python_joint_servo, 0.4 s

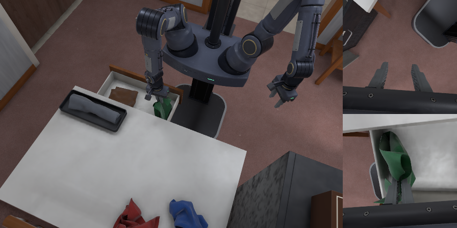R joints -15 59 -24 128 -68 -9 70, 320 -160 800, 0 14 -99, 0 -99 -14, 5. L joints 60 -8 26 132 -19 44 -77, 244 364 1023, 0 0 -100, -82 -57 -1, 45. Torso joints 589. Base. Camera 959 98 1940, -45 -13 -88, -36 93 5
right.servo_j([-0.270, 1.022, -0.423, 2.235, -1.181, -0.164, 1.214])
right.gripper.move(0.005)
left.servo_j([1.054, -0.133, 0.450, 2.305, -0.331, 0.775, -1.348])
left.gripper.move(0.045)
torso.move(0.589)
base.move(0.000, 0.000, 0.000)

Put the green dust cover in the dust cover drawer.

right.servo_j([-0.089, 1.078, -0.449, 2.180, -1.260, -0.287, 1.121])
right.gripper.move(0.007)
left.servo_j([1.054, -0.131, 0.450, 2.306, -0.333, 0.773, -1.346])
